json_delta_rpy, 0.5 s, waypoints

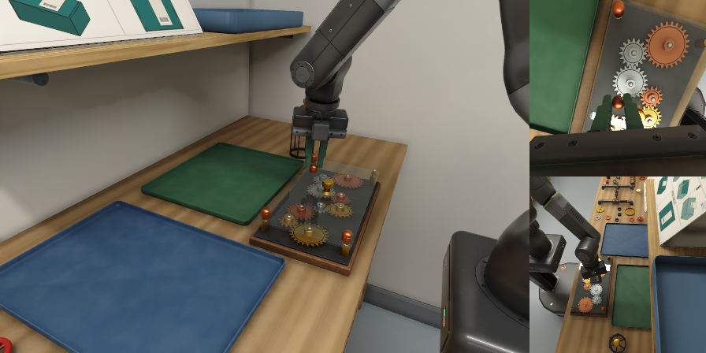R 464 -208 111, 5 -13 -99, -93 -38 0, 16. Camera 263 483 428, 38 -81 -45, -90 -44 4

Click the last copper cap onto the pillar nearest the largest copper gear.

{"arm": {"position": {"x": -82.8, "y": -92.4, "z": 0.7}, "rotation": {"roll": -0.2, "pitch": 0.2, "yaw": -0.1}, "grip": 0.00}}
